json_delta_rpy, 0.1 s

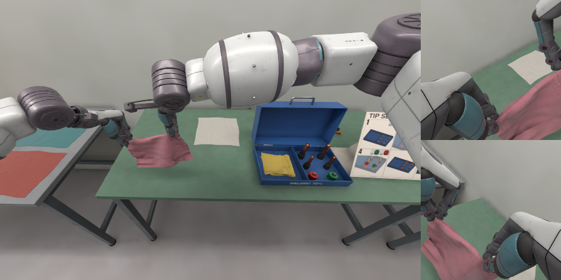R 641 143 266, 0 0 -100, 95 30 0, 0, tips 22 50 154, 31 66 155, 6 61 154. L 644 328 217, -1 -18 -98, -99 11 -1, 0, tips 22 -47 154, 32 -63 155, 6 -59 154. Base. Head 0 44. Camera 198 0 645, 72 0 -69, 0 -100 0

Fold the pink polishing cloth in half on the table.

{"right": {"position": {"x": -1.2, "y": -0.6, "z": -3.1}, "rotation": {"roll": -0.1, "pitch": 0.0, "yaw": -2.5}}, "left": {"position": {"x": -1.6, "y": 2.5, "z": 7.3}, "rotation": {"roll": 2.5, "pitch": 0.0, "yaw": -0.6}}}
